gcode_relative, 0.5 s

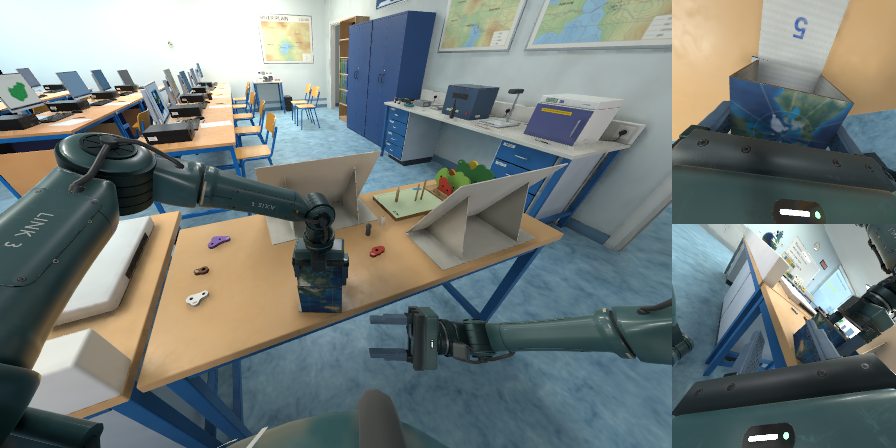R 358 -33 58, -13 99 0, 57 8 82, 59. L 483 105 64, 0 -1 -100, 12 -99 1, 102. Base. Camera 115 13 522, 79 12 -60, 15 -99 0

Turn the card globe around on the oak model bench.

T1 G91 G1 X-16.5 Y-13.8 Z-11.6 A-0.6 B4.1 C0.1 S58.7
T2 G91 G1 X0.0 Y0.0 Z0.0 A0.0 B0.0 C0.0 S95.2
